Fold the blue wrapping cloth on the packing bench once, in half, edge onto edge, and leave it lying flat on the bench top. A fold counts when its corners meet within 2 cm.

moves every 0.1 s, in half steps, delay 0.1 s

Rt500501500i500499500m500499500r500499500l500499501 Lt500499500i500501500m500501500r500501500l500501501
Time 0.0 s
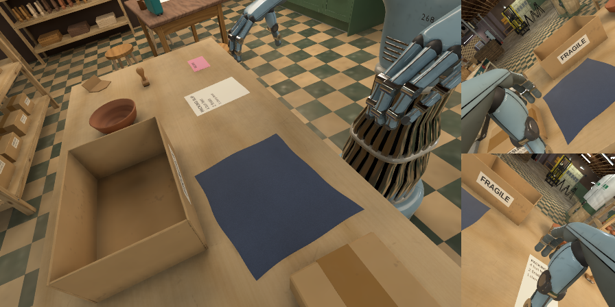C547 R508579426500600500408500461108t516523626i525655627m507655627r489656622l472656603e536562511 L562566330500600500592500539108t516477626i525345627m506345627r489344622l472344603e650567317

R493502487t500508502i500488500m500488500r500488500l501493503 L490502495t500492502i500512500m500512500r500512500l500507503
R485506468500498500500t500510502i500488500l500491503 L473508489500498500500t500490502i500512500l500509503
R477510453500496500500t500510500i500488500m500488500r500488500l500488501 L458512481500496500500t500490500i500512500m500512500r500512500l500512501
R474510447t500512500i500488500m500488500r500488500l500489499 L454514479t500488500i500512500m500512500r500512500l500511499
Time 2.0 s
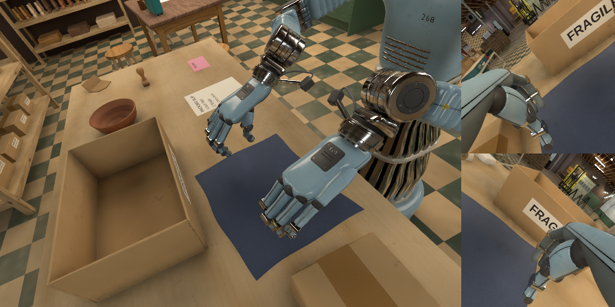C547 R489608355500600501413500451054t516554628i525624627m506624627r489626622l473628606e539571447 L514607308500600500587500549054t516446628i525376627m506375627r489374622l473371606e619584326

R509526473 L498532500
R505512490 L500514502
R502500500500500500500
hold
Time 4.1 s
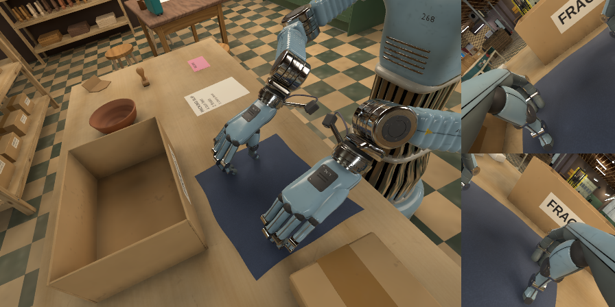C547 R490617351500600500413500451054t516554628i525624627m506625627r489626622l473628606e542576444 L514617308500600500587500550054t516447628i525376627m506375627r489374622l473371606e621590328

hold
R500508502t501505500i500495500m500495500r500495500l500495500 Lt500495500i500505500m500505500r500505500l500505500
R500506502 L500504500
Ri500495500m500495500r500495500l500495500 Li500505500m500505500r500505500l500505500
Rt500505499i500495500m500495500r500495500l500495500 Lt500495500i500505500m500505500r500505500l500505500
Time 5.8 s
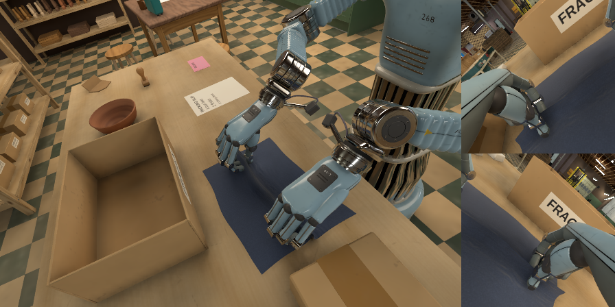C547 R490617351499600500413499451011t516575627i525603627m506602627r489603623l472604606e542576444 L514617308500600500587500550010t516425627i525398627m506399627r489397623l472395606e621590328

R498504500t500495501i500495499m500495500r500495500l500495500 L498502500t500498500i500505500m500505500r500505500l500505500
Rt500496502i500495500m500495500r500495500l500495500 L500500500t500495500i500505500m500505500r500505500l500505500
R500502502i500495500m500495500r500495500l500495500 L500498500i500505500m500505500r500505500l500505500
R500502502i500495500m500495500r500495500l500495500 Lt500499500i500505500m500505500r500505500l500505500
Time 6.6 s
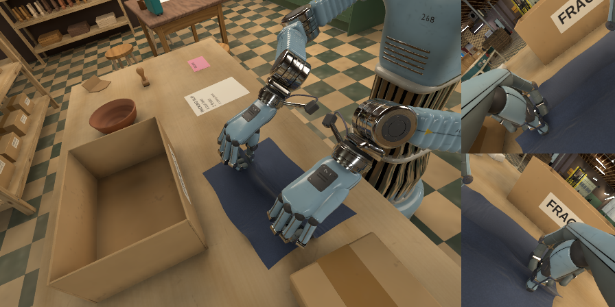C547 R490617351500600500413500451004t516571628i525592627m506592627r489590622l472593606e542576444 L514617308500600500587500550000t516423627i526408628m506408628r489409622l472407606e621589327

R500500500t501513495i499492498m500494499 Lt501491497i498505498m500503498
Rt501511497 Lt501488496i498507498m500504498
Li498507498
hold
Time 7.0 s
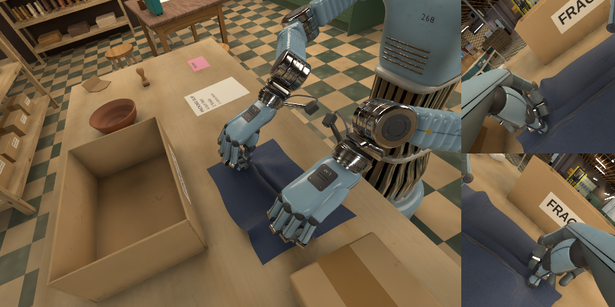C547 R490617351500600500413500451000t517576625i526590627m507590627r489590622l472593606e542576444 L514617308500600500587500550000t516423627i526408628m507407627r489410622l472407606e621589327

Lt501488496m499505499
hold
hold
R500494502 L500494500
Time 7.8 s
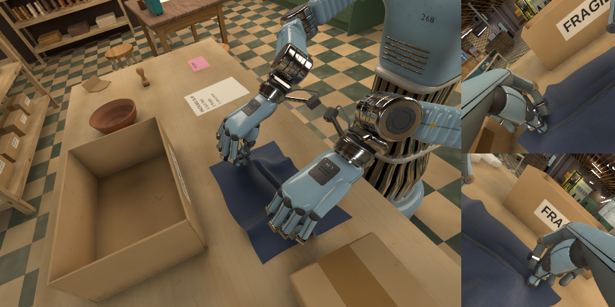C547 R489608351495600497413494451000t517576626i526590627m507590627r489590622l472593606e540572445 L513608307495600498587506550000t515422627i526408628m506407628r489410622l472407606e620586326

R468422482493500511500 L468424482493502511500
R454432475495500511500 L456434475493500511500
R449450470494500513500 L449450470493500511500
R451468472493500511500 L451468472493500511500m500506498
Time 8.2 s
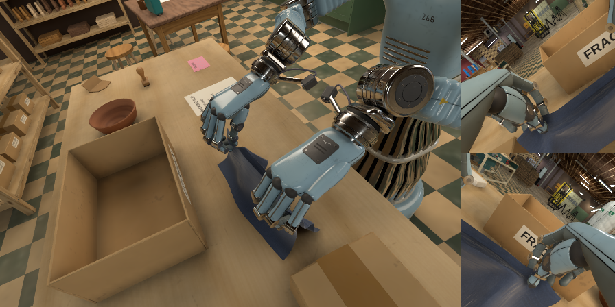C547 R482594347488599493414486451000t517576626i526590627m507590627r489590622l472593606e541565442 L506594303488599493586514549000t515422627i526408628m506407628r489410622l472407606e615581327

R469486485495500508500 L470484483495500510500
L490496495
R500500502
hold
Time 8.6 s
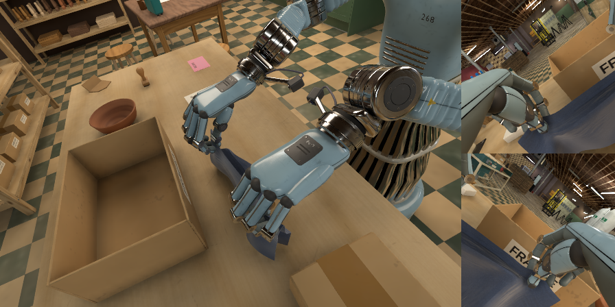C547 R475590343482598490415480452000t517576626i526590627m507590627r489590622l472593606e544562436 L499589299482598490585521548000t516422627i526409628m507407628r489410622l472407606e610579329

Lt501488496
hold
R500498502
hold
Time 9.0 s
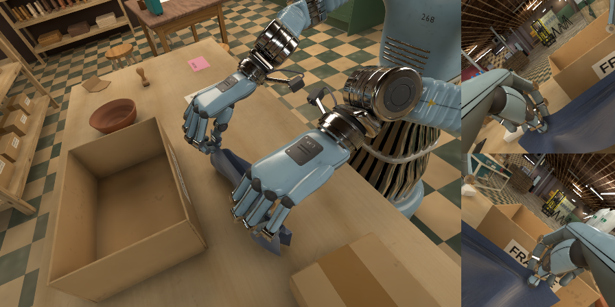C547 R475590343482598490415479452000t517576626i526590627m507590627r489590622l472593606e544562436 L499589299482598490585521548000t515422627i526409628m507407628r489410622l472407606e610580329

hold
hold
hold
hold
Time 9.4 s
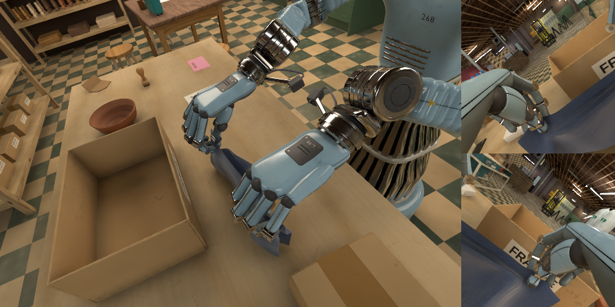C547 R475590343482598490415479452000t517576626i526590627m507590627r489590622l472593606e544562436 L499589299482598490585521548000t516422627i526408628m507407628r489410622l472407606e610580329

hold
hold
hold
hold
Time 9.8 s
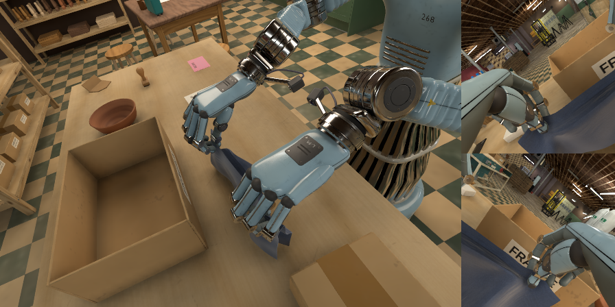C547 R475590343482598490415479452000t517576626i526590627m507590627r489590622l472593606e544562436 L499589299482598490585521548000t516422627i526408628m507407628r489410622l472407606e610580329

hold
R515496510495500511500 L515496508495500510500
R532496520488500521500 L534496518488500519500
R553500532485498525500 L555500532485500525500
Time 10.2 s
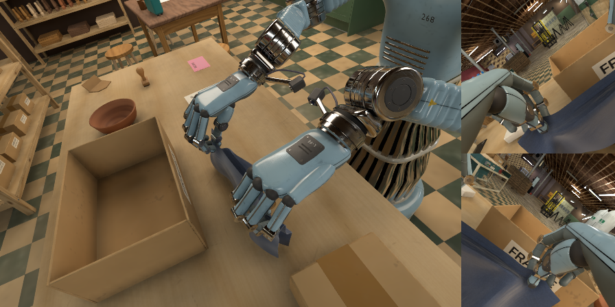C547 R477589344476596488416473453000t517576626i526590627m507590627r489590622l472593606e541566442 L501589300477596487584526547000t516422627i526408628m507407628r489410622l472407606e616584327

R570506540485498527500e472552575 L570504542485500527500
R579512547487500523500e481550566 L580510545487500525500e599554495
R583518547490500517500e490548555 L583516547490500519500
R581526547493500509500e497542544 L582524545495500511500
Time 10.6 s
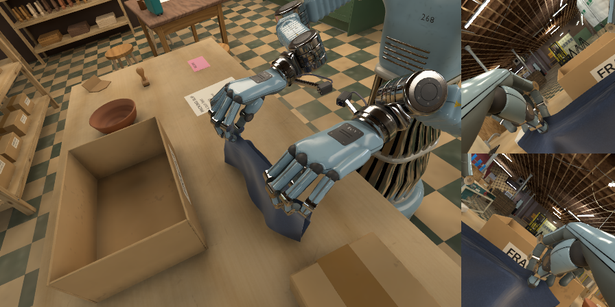C547 R491590352459589477423454456000t517576626i526590627m507590627r489590622l472593606e536578457 L515590308460589477577546544000t516422627i526409628m507407628r489410622l472407606e636596326

R578534545498500504500e500536536 L578534545498500504500
R570542540 L570542540
R564550537 L565552535
R555556532 L555556530
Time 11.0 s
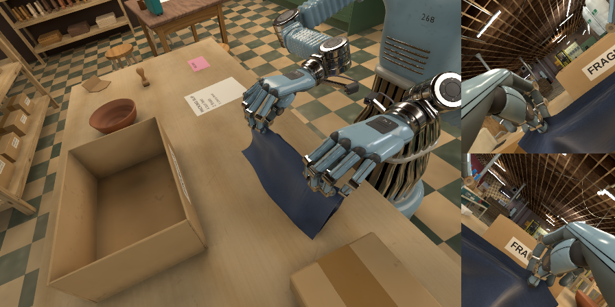C547 R507598361456586475425450457000t517576626i526590627m507590627r489590622l472593606e537586463 L531598317456586475575550543000t516422627i526409628m507407628r489410622l472407606e652603330

R545560527 L547560527
R536556522e511530513 L536556522
R528546517502500496500 L529548515502500496500
R521534512503500494500 L521534510
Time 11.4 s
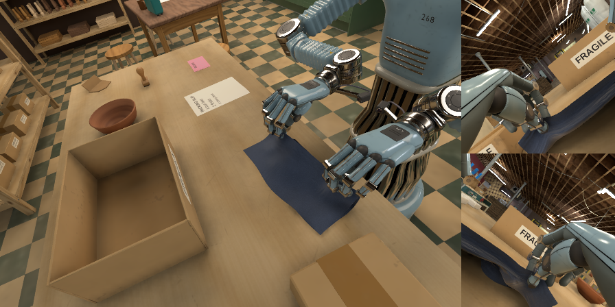C547 R516610367457587476425450457000t517576626i526590627m507590627r489590622l472593606e540594467 L540610323457587475575550543000t516422627i526409628m507407628r489410622l472407606e662610336

R513524507 L513524507502500496500
R506512505502500498500 L508514505
hold
L500500500500502498500
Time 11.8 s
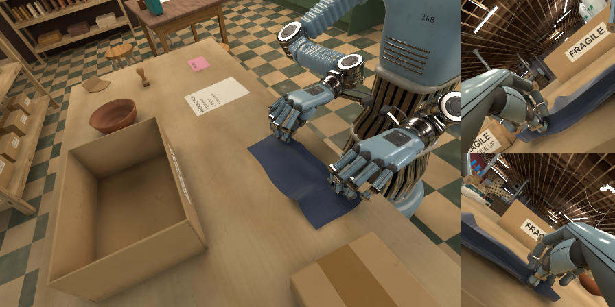C547 R519615368459588477423453457000t517576626i526590627m507590627r489590622l472593606e541596467 L543615324459588477576547544000t516422627i526408628m507407627r489410622l472407606e664611337

hold
L500500500500500500500
L500500500
Rt500506499m499497499
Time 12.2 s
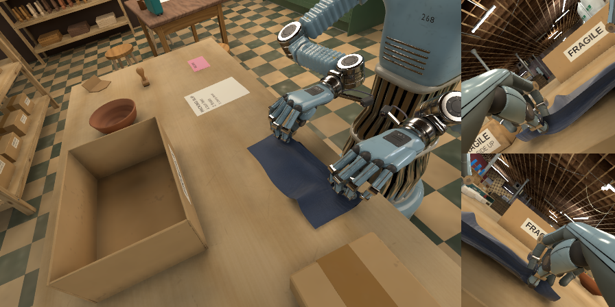C547 R519615368459588477423453457000t517576626i526590627m507590627r489590622l472593606e541596467 L543615324459588477577547544000t516422627i526408628m507407627r489410622l472407606e664611337

Rt499501501i499503500m500505500r500507501l499507501 Lt501496499i499499499m500498500r499493501l499493502
R500498500t499491502i501517501m500515501r500516501l499518501 L500498500t501510501i501484500m500485501r500484501l499484502
R502496502t500483501i500526500m500528500r500528500l500524500 L502496500t501518502i500475500m499480501r500472500l499477500
R504494502t500483501i501522500l501518500 L504494502t500518501i500477499m499477499l501481499
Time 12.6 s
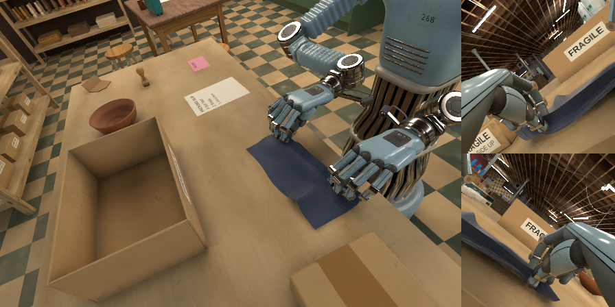C547 R519615368459588477423453457013t516571627i526601628m507601628r489602624l471606608e541595467 L543615324459588477577547544012t516427628i526398628m507398628r489398624l471395608e664610337

R506496503500500498500t500489500i499514499m500514499l501513499 L504494504500500498500t500511500i498486499l501486498
R506498503502500496500t500493500r500505499l501507499 L504494502502500496500t500506499i499495499r500495499l501492499
R506496501505500494500t500495500i499503500m500502500 L504496502505500494500t500503498m500498500l501496499
R506496503505500492500t500496499 L504496502505500492500t500504497
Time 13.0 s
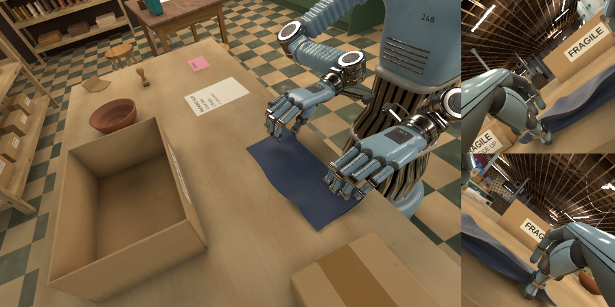C547 R520614369460589478422455456046t516558628i525620627m507620627r489621622l472623606e540595467 L544613325461589478578545544046t516442629i525380627m506380627r489379622l472376606e663608335

R504494502505500490500t500499500 L504494502505500490500t500500498
R502492502505500489500t500501500 L504492504505500489500
R504492502507500487500 L504492502507500487500t500501500
R504488502508500485500t500501500 L504490502508500485500
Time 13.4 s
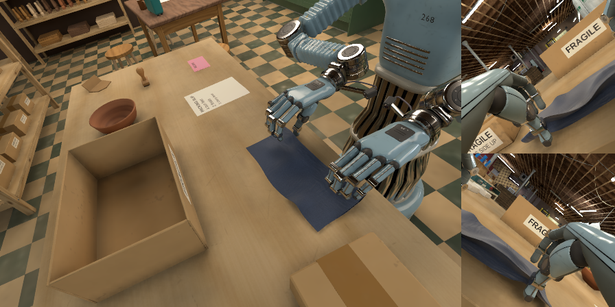C547 R521613369468593482419463454047t516557628i525620627m507620627r489621622l473623606e540593466 L545612325468593482581537546044t516441627i525380627m506380627r489379622l473376606e661604331

R504472502510500483500e489470491 L504472500510500483500e477450467
R504454504510500483500e485458486 L504454498510500483500
R501436510510500483500 L509436493510500483500
R498426516510500481500 L511426489510500481500
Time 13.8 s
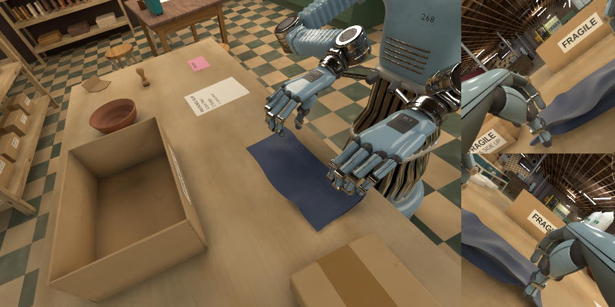C547 R522607370478597488416475452046t516557628i525620627m507620627r489621622l473623606e538588464 L546607325478597488584525548046t516442627i525380627m506380627r489379622l473376606e657595326

R494422521510500481500 L512420483510500481500
R491424525510500483500 L510424479510500481500
R489436523510500483500 L511436477510500483500
R492450519510500485500 L508450481510500485500
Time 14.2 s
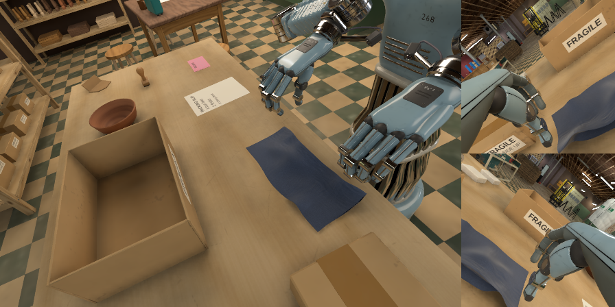C547 R522591375492600495413491451046t516557628i525620627m507620627r489621622l473623606e535578462 L549591322492600496586509549046t516442627i525380627m506380627r489379622l473376606e651580320

R495472511507500491500 L503472490505500490500
L500490498
R500500500
L502500500500500500500
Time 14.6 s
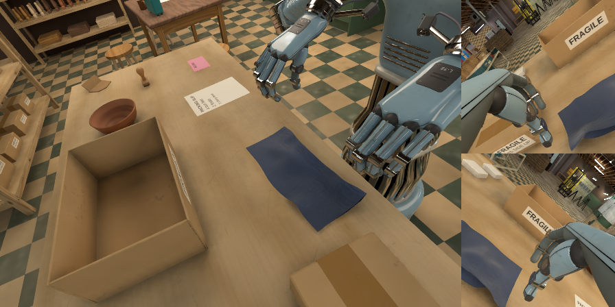C547 R521584377500600500413500451046t516557628i525620627m507620627r489621622l473623606e534573461 L551584320500600500587500550046t516442627i525380627m506380627r489379622l473376606e648574318

hold
hold
R501526490495502511500e502514504 L487526505495502511500
R500556478487504523500e505536507 L477556508487504523500
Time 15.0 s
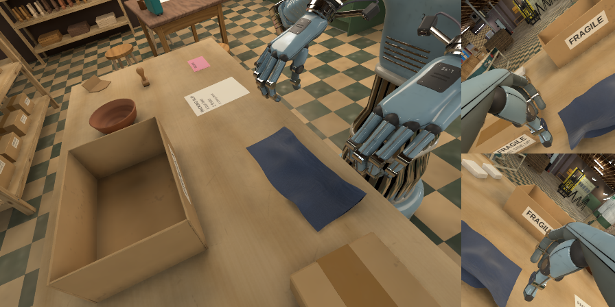C547 R521585377499600499413499451046t516557628i525620627m507620627r489621622l473623606e534574461 L550584320499600499587501549046t516442627i525380627m506380627r489379622l473376606e649576319

R499580470485504527500e511556509 L475580509485504527500
R501590472485504527500e517564506 L477590512485504529500
R502586482485504527500e521562508 L485586510485506529500
R503574492485504525500e519556512 L493574505487506527500
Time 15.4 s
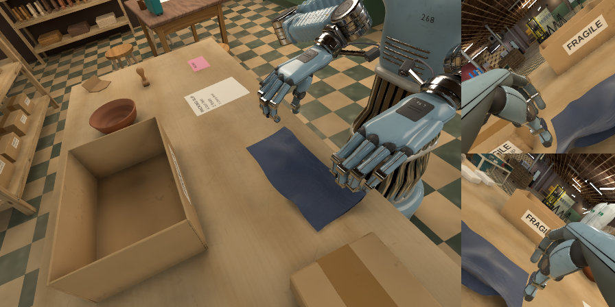C547 R520600371481598491413479454046t516557628i525620627m507620627r489621622l473623606e536583462 L545600321482598490586521546046t516442627i525380627m506380627r489378622l473376606e655590323

R504554496490502515500e513538509 L500554504492502515500
R502538500 L502538502
R498522500 L498524500
R498516500 L498518500500500500500
